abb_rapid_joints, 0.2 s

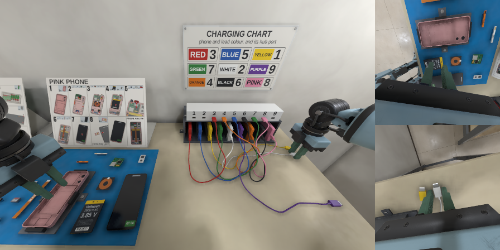R joints 125 59 -101 79 -86 84 -71, 563 -452 12, -1 0 -100, -100 1 1, 22. L joints 151 74 -104 132 -74 96 -52, 364 320 127, 0 0 -100, 94 -34 0, 21. Torso joints 361. Base. Head 0 37. Camera 216 0 426, 80 0 -61, 0 -100 0
T_ROB_R: MoveAbsJ [124.8,59.4,-100.8,78.9,-86.3,84.1,-70.6], vmax, fine, tool0;
T_ROB_R: g_MoveTo 22.1;
T_ROB_L: MoveAbsJ [150.5,73.9,-104.1,132.3,-73.6,95.8,-51.8], vmax, fine, tool0;
T_ROB_L: g_MoveTo 20.7;
Set_torso [361.4];
Set_base [0.0,0.0,0.0];
Set_head [0.0,37.3];

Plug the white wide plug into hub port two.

T_ROB_R: MoveAbsJ [124.6,59.2,-100.9,78.6,-86.2,84.2,-70.7], vmax, fine, tool0;
T_ROB_R: g_MoveTo 0.0;
T_ROB_L: MoveAbsJ [150.5,73.8,-104.1,132.3,-73.6,95.8,-51.7], vmax, fine, tool0;
Set_base [0.1,0.0,0.0];
